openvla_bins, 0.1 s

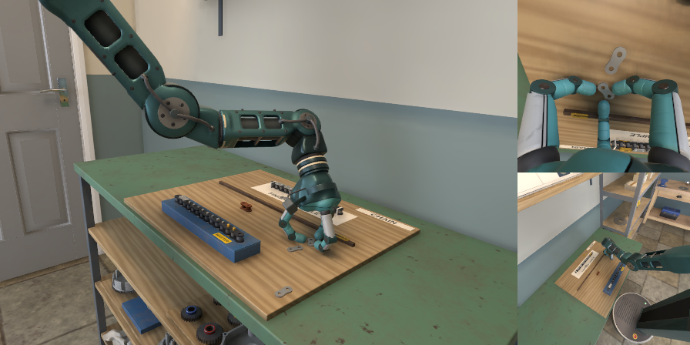R 114 150 739, 1 94 34, -35 -31 88, 27, tips 0 -22 136, 19 11 136, -19 11 136. Base. Camera 368, 3 -95 -30

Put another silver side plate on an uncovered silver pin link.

128 128 128 128 128 128 35 128 130 128 126 127 128 130 127 128 128 128 128
